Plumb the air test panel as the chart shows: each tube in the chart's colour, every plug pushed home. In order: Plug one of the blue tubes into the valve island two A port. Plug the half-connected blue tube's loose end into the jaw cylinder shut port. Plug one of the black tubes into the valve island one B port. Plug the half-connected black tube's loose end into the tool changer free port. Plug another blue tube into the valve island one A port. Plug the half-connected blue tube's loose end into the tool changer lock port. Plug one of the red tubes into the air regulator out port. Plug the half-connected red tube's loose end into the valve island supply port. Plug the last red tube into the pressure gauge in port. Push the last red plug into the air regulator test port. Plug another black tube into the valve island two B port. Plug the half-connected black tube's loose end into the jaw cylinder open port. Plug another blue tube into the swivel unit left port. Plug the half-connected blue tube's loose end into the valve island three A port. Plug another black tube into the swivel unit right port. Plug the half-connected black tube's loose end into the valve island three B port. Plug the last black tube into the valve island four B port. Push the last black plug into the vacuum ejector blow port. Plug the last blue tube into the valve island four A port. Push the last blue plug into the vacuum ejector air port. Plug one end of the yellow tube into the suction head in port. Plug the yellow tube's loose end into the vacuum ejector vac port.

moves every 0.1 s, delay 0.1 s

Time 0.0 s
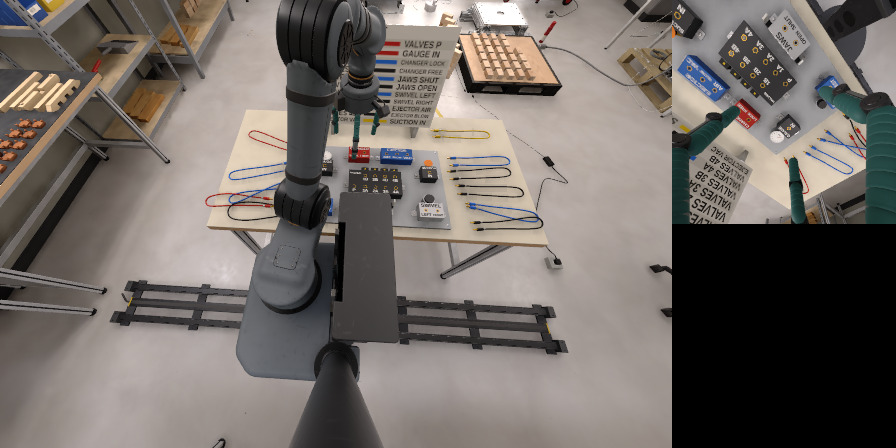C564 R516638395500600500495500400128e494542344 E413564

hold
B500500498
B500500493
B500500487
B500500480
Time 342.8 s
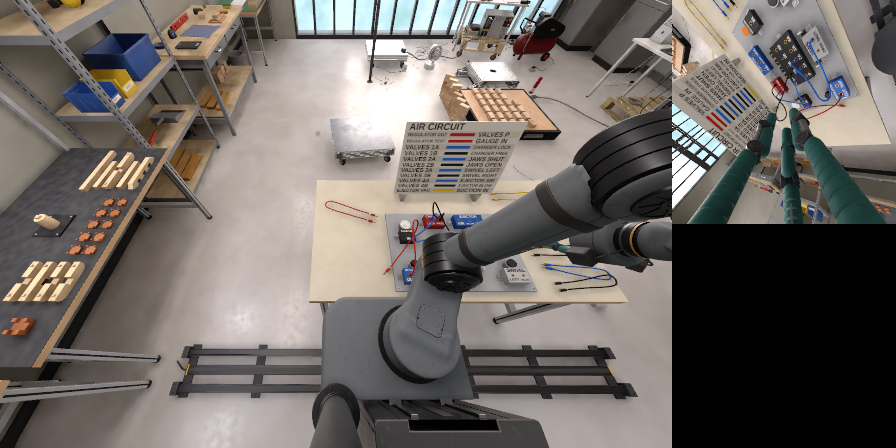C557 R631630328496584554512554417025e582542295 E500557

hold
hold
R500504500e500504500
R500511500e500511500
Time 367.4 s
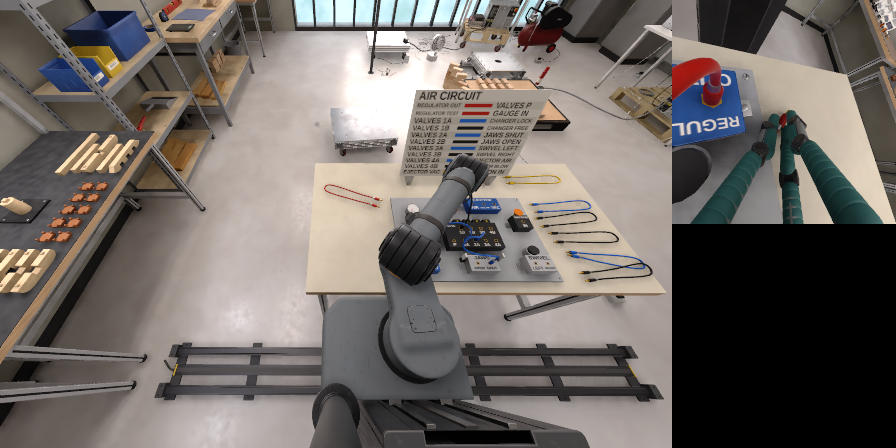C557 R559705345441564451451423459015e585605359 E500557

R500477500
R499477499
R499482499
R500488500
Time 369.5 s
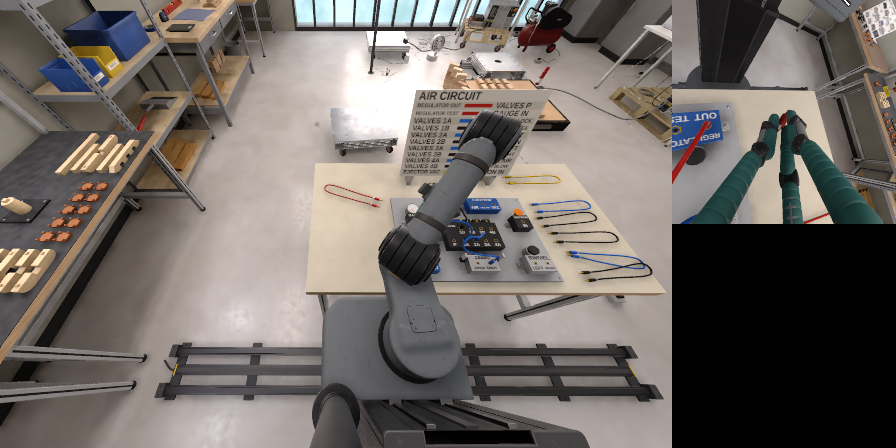C557 R559664345441565452450424459015e579573351 E500557

R508476502499505494500e494483488
R513485503499507492500
R517492504499509489500
R519498505499510486500
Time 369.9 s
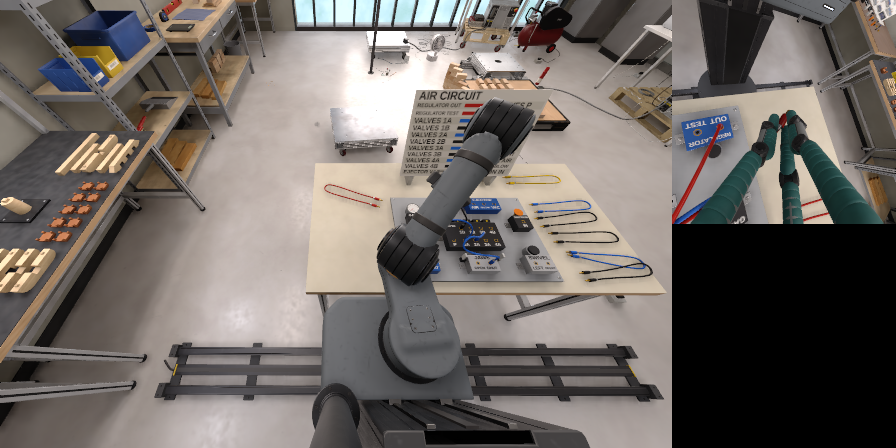C557 R563654346445571456439430464015e576564345 E500557

R519500506500511485500
R519500506500511485500
R520500506500511485500
R520500506500511485500
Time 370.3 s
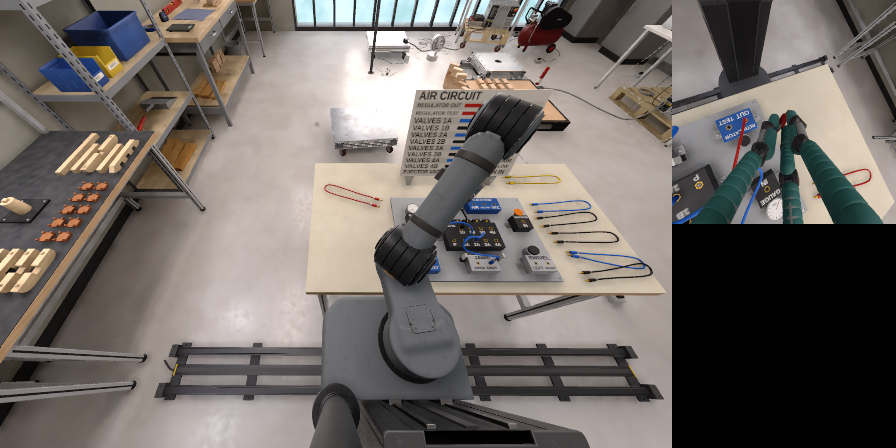C557 R572654348454582464420445477015e573560340 E500557

R520500506500511485500
R519500506500510485500
R520500506500510485500
R520501506500511485500
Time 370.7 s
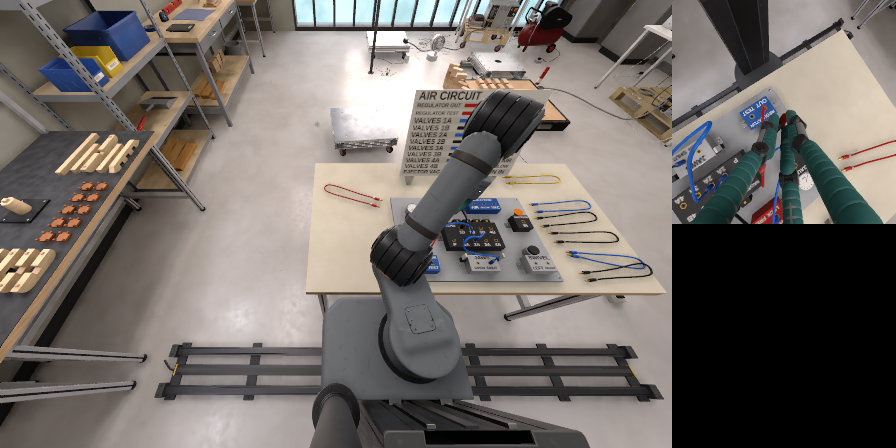C557 R580654351468590471407464491015e569557337 E500557

R520501506500511485500
R519500506500511485500
R519500506500511485500
R519501507500510485500
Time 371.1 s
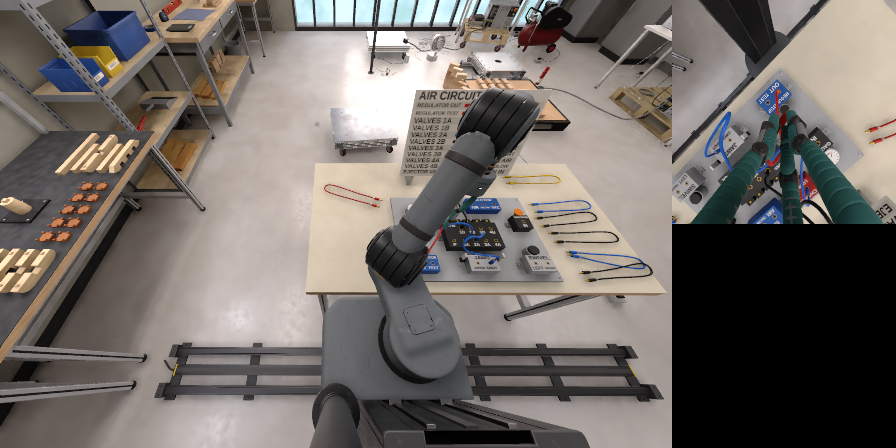C557 R589654353484595475401486508015e566555335 E500557

R520501507500510484500
R520501507500511484500
R520501507500511485500
R521501507500511485500
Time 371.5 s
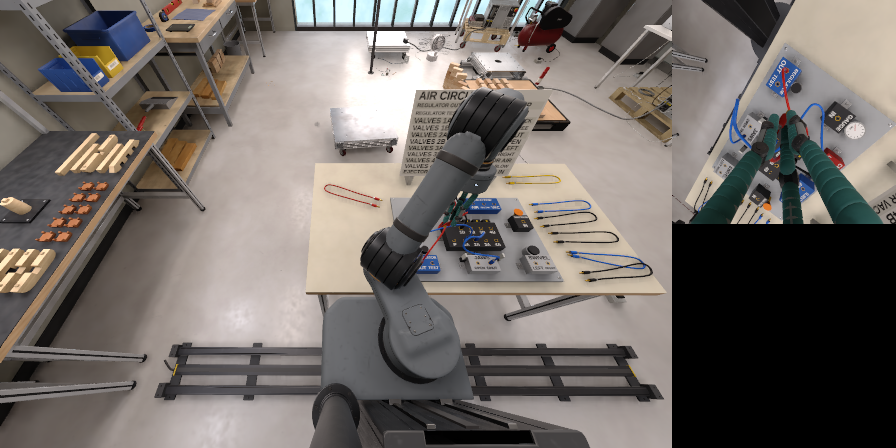C557 R597655356502597476403508524015e562555336 E500557

R521501507500511485500
R520501506499511485500
R520501507499510485500
R520501508500510484500
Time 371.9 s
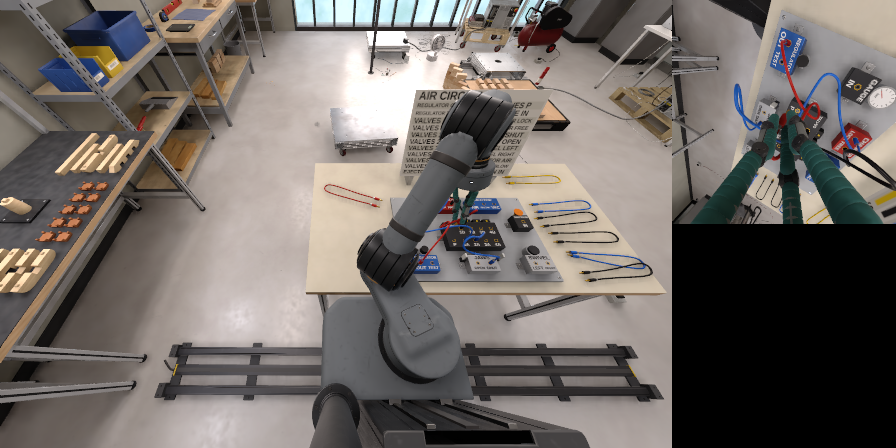C557 R607655360521594472414531541015e560559339 E500557

R520502507500510485500
R519504506500510486500
R517511505500508488500e499518511
R513519504500506490500
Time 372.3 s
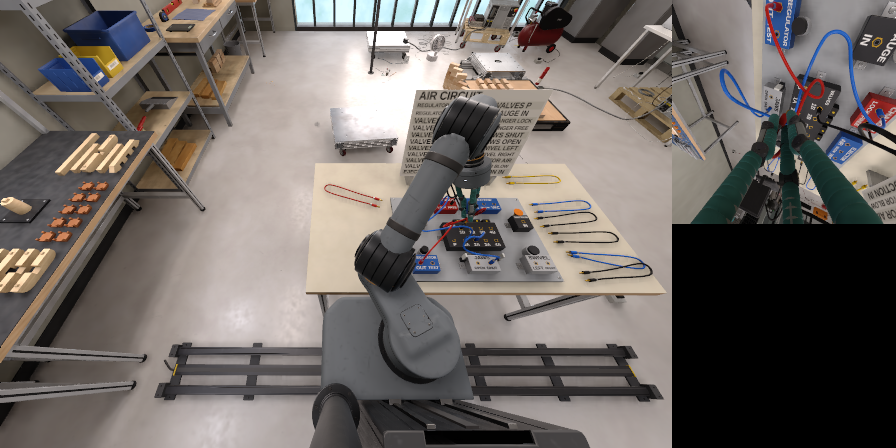C557 R615658363535588468429547553015e559565344 E500557

R507528503500504494500
R504535502501502497500
R502538500
R500536500
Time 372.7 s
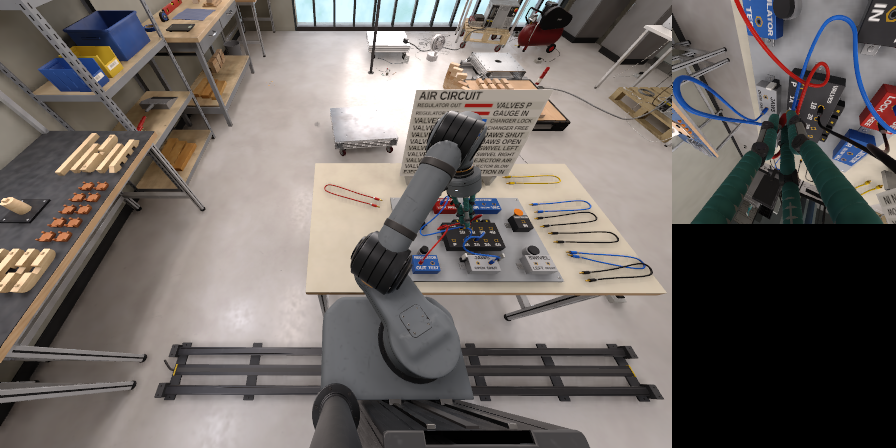C557 R618670363539586466435551556015e561572348 E500557

R499531501
R499525501
R500517500
R501510499
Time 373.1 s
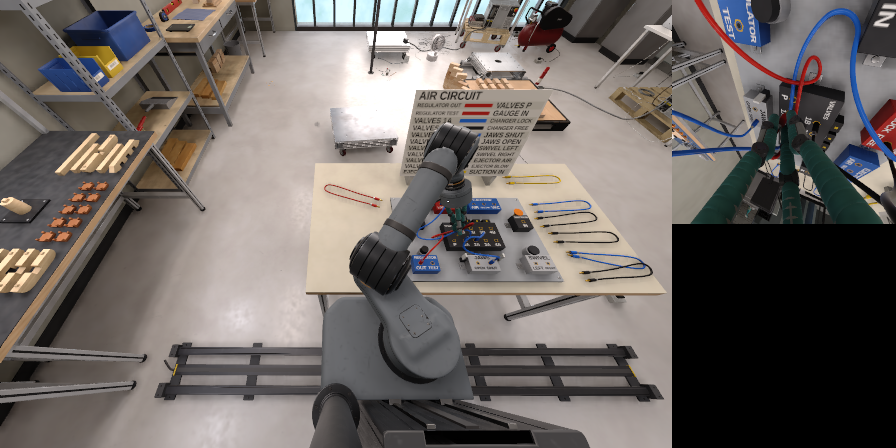C557 R617683363539586467434551556015e563581352 E500557

hold
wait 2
R500501500
hold
hold
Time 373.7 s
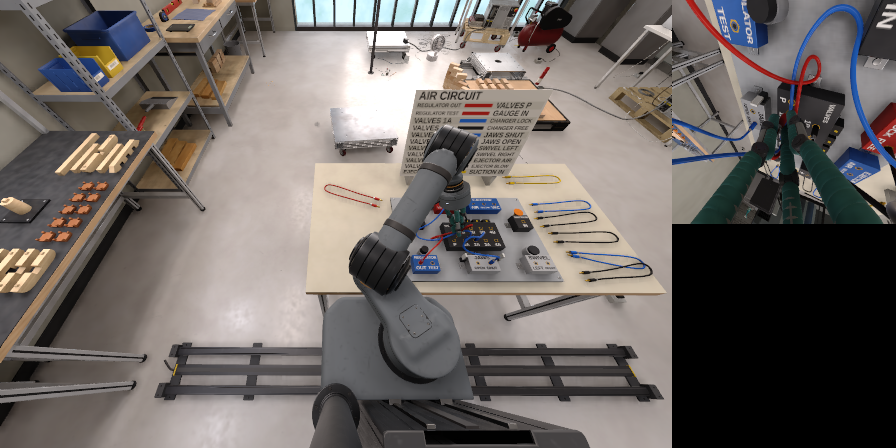C557 R618684363539586467434551556015e563582352 E500557

R500503500499500500500
R500506500499501501500
R500510500498501501500
R500512499498501502500
R501511499
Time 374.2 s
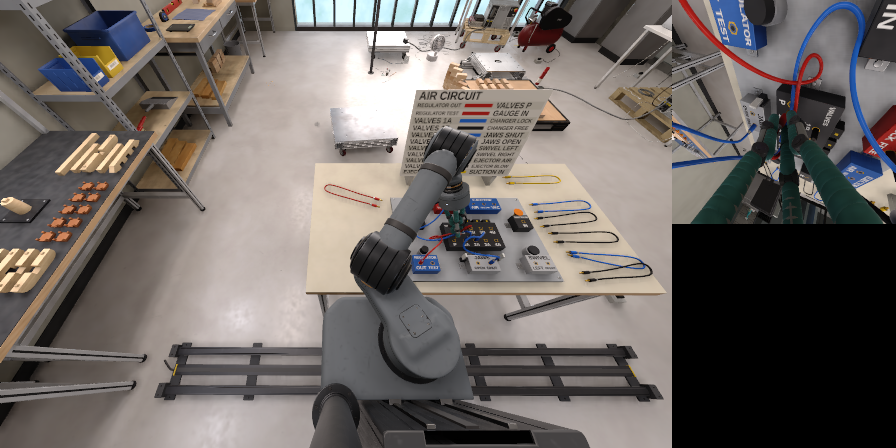C557 R617686363538586465434551555015e564584353 E500557

R503509499500501501500
R502508499
R501507499
R501506500
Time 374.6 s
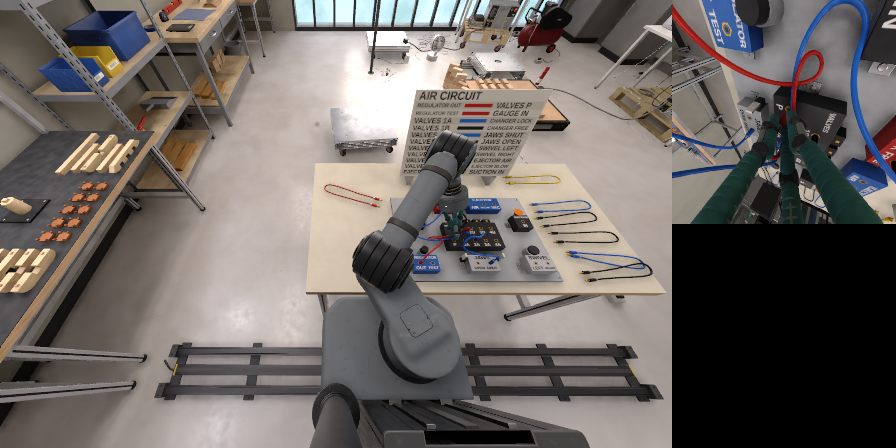C557 R618690363536586464434551556015e566587355 E500557

R501505500
hold
hold
R501504500
R501505500
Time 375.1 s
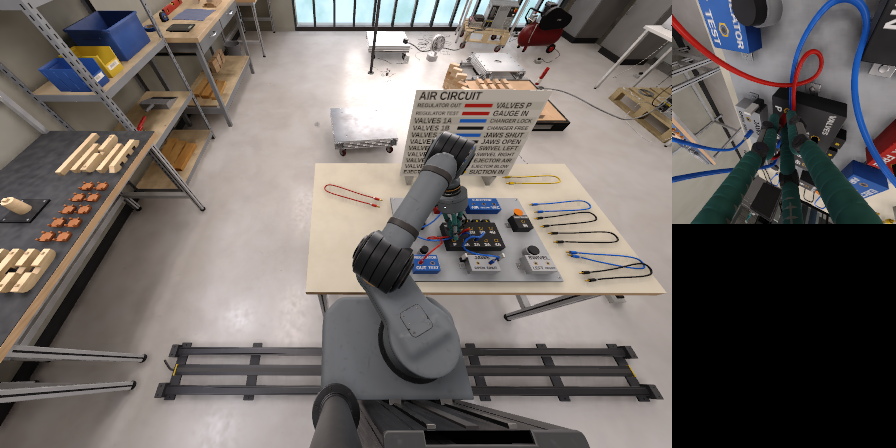C557 R618691363536586464434551556015e566588355 E500557

R501505500
R501505500
hold
R501504500
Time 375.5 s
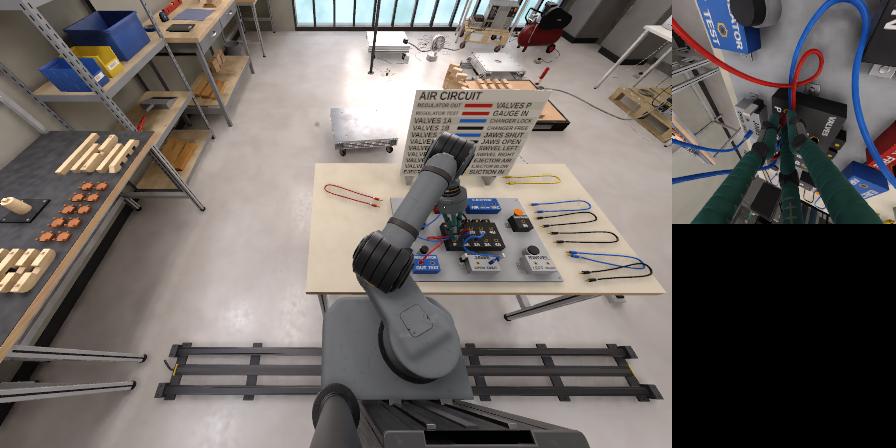C557 R618692363536586464435551556015e566588355 E500557

hold
hold
R501503500501500502500
R501503500503500503500
R500503500506500507500
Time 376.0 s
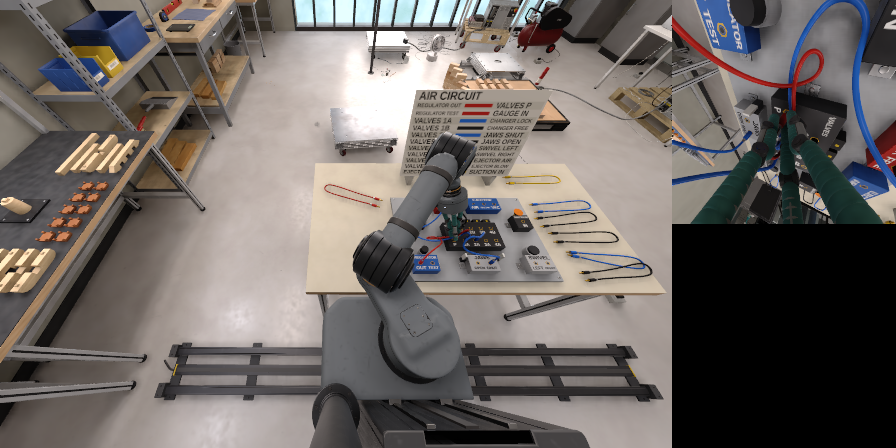C557 R618692363535587465434549557015e567587354 E500557

R500502500508500509500
R500502500508501509500
R500503500505501506500
R499505500501500502500
